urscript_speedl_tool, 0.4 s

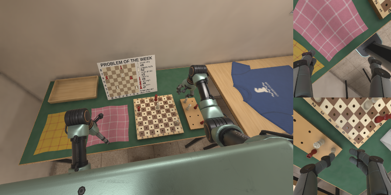R 262 691 473, -6 100 5, -80 -8 60, 34, tips 0 -26 146, 12 25 146, -12 25 147. L -273 671 185, 0 100 0, 80 0 -61, 126, tips 0 75 145, 12 -74 147, -12 -74 147. Base. Head -9 57. Camera 829, 0 84 54, 100 0 0

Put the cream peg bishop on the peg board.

speedl(in_tool([-0.046, -0.074, -0.005, 0.00, 0.00, 0.00]), a=5) # right
rq_move(186) # right
set_thumb([0.000, 0.000, 0.000]) # right
set_index([0.000, 0.000, 0.000]) # right
set_middle([0.000, 0.000, 0.000]) # right
speedl(in_tool([0.001, 0.001, 0.000, 0.00, 0.00, 0.00]), a=5) # left
rq_move(0) # left
set_thumb([0.000, 0.000, 0.000]) # left
set_index([0.000, 0.000, 0.000]) # left
set_middle([0.000, 0.000, 0.000]) # left
set_base([0.000, 0.000, 0.000])
set_head([0.00, 0.00])
